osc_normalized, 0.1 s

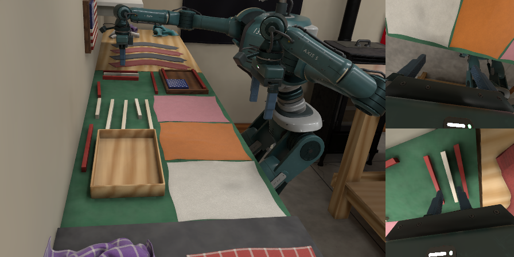R 584 -328 71, -1 1 -100, -5 -100 -1, 34. L 219 421 172, 0 0 -100, 0 -100 0, 110. Base. Camera 582 1309 535, -18 -88 -43, -98 17 8

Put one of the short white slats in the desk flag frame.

[0.010, -0.004, -0.076, 0.002, 0.006, 0.011, 0.39, 0.000, 0.000, 0.000, 0.000, 0.000, 0.000, -1.00, 0.000, 0.000, 0.000]
